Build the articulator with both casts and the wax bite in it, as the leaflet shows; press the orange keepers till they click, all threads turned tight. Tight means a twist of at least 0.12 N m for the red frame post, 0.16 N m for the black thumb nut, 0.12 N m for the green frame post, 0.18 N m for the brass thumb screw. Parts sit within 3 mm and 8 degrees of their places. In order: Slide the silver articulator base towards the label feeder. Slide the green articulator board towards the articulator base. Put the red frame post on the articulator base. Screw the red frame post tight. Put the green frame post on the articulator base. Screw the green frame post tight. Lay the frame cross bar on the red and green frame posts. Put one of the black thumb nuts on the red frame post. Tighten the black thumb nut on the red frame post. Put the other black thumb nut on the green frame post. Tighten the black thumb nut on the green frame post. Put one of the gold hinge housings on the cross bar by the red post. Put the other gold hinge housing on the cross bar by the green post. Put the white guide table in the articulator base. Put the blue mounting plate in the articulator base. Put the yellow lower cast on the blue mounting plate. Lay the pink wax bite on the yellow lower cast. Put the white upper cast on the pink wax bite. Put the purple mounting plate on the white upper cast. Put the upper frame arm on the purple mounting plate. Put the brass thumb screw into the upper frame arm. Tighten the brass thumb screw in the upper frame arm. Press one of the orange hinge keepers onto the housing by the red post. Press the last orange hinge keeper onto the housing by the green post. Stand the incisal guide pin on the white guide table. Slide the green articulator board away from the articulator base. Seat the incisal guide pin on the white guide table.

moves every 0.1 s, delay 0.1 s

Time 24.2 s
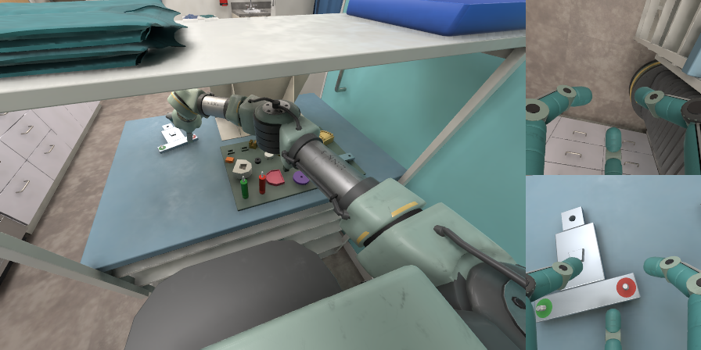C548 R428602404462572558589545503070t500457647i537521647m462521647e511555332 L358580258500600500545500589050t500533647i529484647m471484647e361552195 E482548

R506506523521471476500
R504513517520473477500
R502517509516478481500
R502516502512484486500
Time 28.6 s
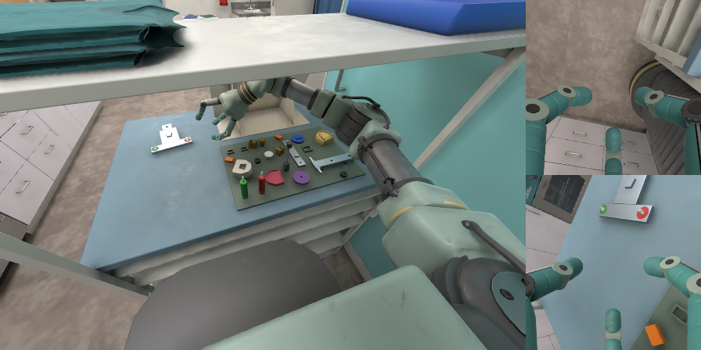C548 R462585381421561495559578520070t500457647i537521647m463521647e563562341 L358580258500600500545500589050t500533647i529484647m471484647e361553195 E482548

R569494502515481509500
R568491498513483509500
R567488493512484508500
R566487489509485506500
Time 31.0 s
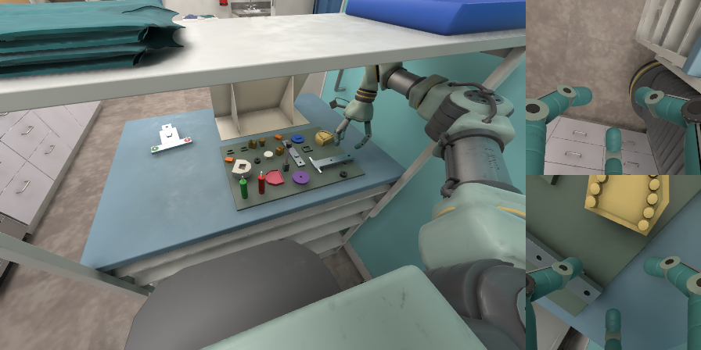C548 R581607388489598484590517539070t500457647i537521647m463521647e601549328 L358580258500600500545500589050t500533647i529484647m471484647e361553195 E482548

hold
hold
hold
hold
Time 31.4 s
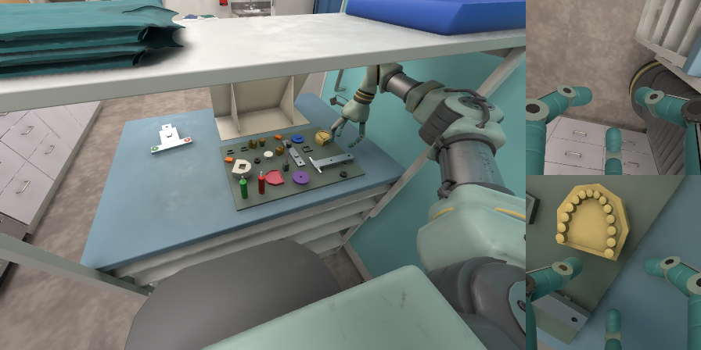C548 R579609394483598493593519531070t500457647i537521647m463521647e600552329 L358580258500600500545500589050t500533647i529484647m471484647e361553195 E482548

hold
hold
R498500499
hold
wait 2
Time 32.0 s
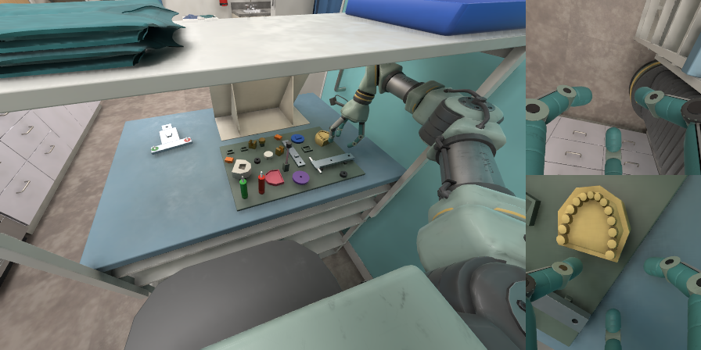C548 R578609394482598493593519531070t500457647i537521647m463521647e600552329 L358580258500600500545500589050t500533647i529484647m471484647e361553195 E482548

R500500498
R501507496
R501514494
R498516493
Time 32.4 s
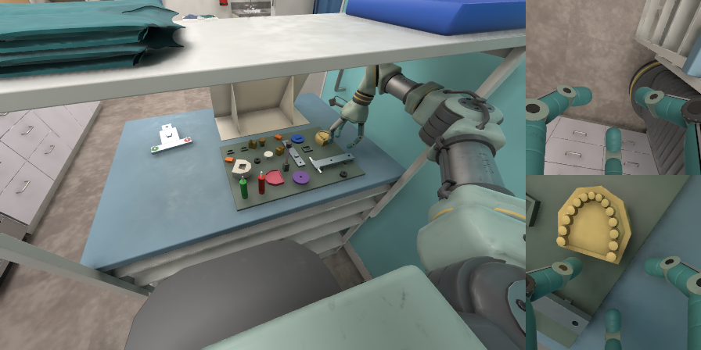C548 R578610394483598493593519531070t500457647i537521647m463521647e601552328 L358580258500600500545500589050t500533647i529484647m471484647e361553195 E482548

R494512493
R489506493
R484502492499500500500
R476502490i500499500
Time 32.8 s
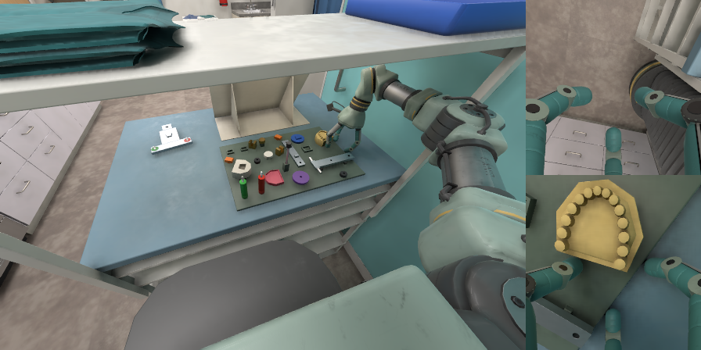C548 R576614392483598494593518531070t500457647i537522647m463522647e603555327 L358580258500600500545500589050t500533647i529484647m471484647e361553195 E482548

R468502488
R458502485499499503500m500495500
R450502483498499505500i499489500m501491500
R448502482498499505500i500487500m501490500
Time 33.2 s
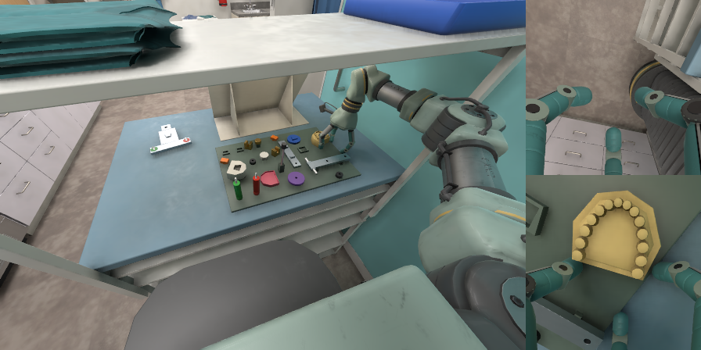C548 R567614390483598495593518531078t500457647i537531646m463532646e602555327 L357579258500600500545500589050t500533647i529484647m471484647e360553195 E482548

R447502481498499505500i499485501m501487501
R447502481498499505500i499484501m501485501
R448502481i498483500m501484501
R449502482498499504500i498483500m501484501
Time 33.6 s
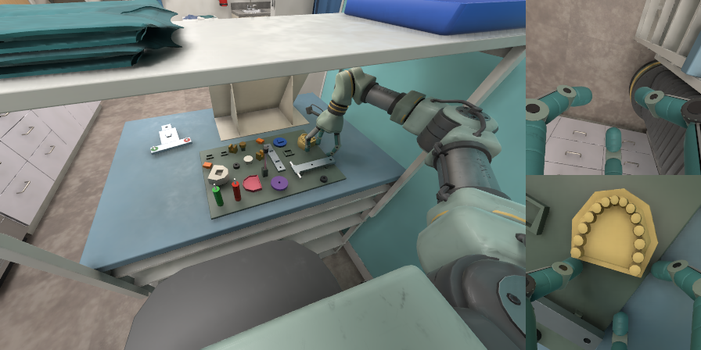C548 R553614385480598494593521531076t500457647i538529647m464530646e601557328 L357579258500600500545500589050t500533647i529484647m471484647e360553195 E482548

R449502482i497485499m501484500e483513509
R449502482i497485499m500484500e481513510
R451502482i497488499m499485499e481510510
R453501483
